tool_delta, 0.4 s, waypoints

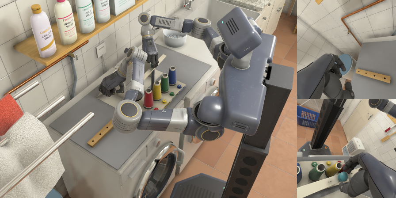R 25 998 1306, 0 100 -1, 26 -1 -96, 32, tips 15 23 124, 23 70 125, 6 70 125, -10 40 66, -22 39 60. L -162 928 984, 0 100 0, 99 0 16, 18, tips 17 -24 107, 17 -70 108, 6 -43 74, -10 -40 66, -21 -39 60. Base. Camera 1229, 0 70 72, 100 0 0

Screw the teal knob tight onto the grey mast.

R501499505501500503490t500508500i500499500m500496500r500500500l500500500 L500499501500500500501t500500500i500499499m500500499r500500499l500500500 B500500500
